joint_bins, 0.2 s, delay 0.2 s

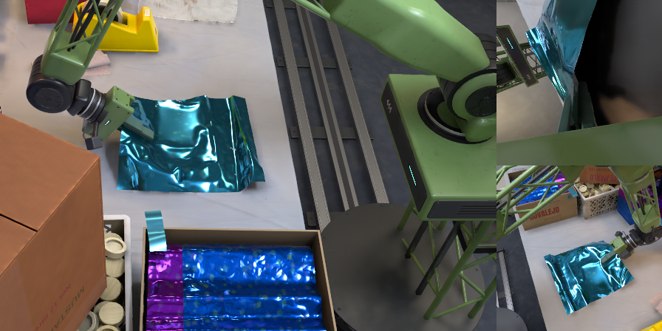R joints 2 58 98 1 78 88, 701 -14 767, -81 5 -59, 59 1 -81, 2. Torso joints 599. Base. Camera 731 987 1821, -16 -65 -74, -99 10 13

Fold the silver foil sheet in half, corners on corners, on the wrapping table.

128 128 127 128 129 128 0 128 128 128 128
